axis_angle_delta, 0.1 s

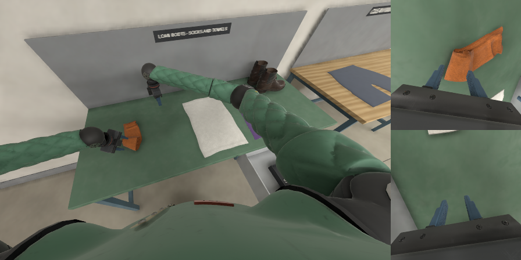R 821 141 320, 0 0 -100, -96 -29 0, 40. L 558 345 265, 36 -16 -92, 84 -37 39, 54. Base. Head -8 54. Camera 137 -5 916, 57 -9 -81, -14 -99 0

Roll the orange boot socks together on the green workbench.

right position: -0.1 0.1 0.1; rotation: -0.41 -0.91 -0.02 0.1
left position: 0.4 -0.3 -2.6; rotation: -0.30 -0.57 -0.76 9.8
base: 0.0 0.0 0.0
